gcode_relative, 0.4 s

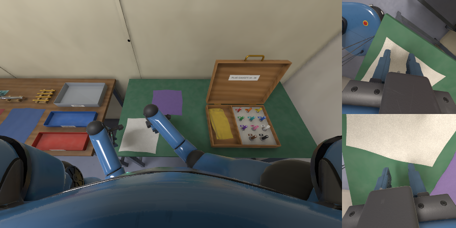R 418 97 91, 0 0 -100, 93 37 0, 37. L 329 351 83, 0 0 -100, 93 36 0, 35. Base. Head 0 60. Camera 98 -4 848, 50 0 -87, 0 -100 0

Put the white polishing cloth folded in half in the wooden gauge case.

M100 (base) 0.0 0.7 0.0
